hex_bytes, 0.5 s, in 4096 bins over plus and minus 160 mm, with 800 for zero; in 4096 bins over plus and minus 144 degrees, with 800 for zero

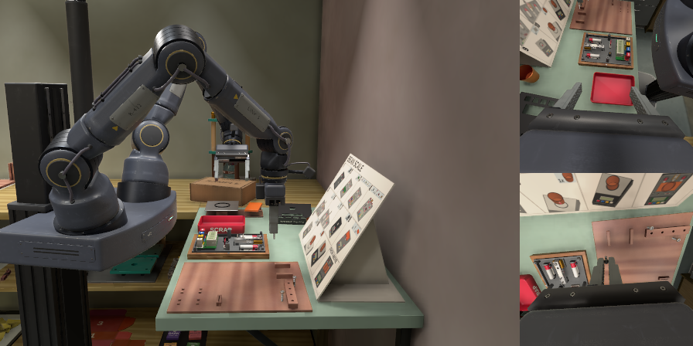R 37 339 1008, 0 100 0, 3 0 -100, 8. L -92 284 1374, 3 71 -71, -100 0 -3, 90. Base. Camera 443, 0 19 98, 100 -1 0

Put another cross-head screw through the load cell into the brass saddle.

61D21C907800800800FFF7FC7FF7FE8008008002E9800800800
